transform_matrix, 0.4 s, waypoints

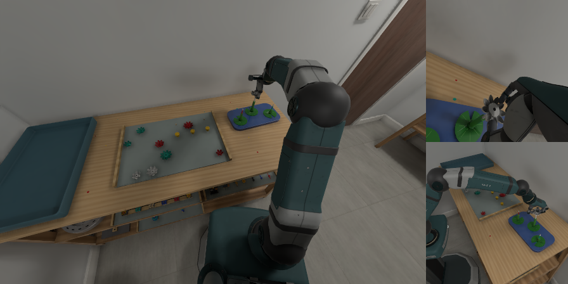R 723 10 145, 0 5 -100, 100 -7 0, 25, tips 17 19 106, 16 75 108, 6 45 64. Camera 14 180 615, 60 6 -80, 10 -99 0
matrix: 0.073 0.997 -0.001 0.723 0.996 -0.073 0.046 0.010 0.046 -0.004 -0.999 0.145; gripper: 0.025; thumb: 0.017 0.019 0.106; index: 0.016 0.075 0.108; middle: 0.006 0.045 0.064

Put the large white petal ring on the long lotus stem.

matrix: 0.071 0.997 0.005 0.727 0.996 -0.071 0.046 0.005 0.046 0.001 -0.999 0.139; gripper: 0.010; thumb: 0.016 0.025 0.105; index: 0.017 0.069 0.106; middle: 0.006 0.045 0.063
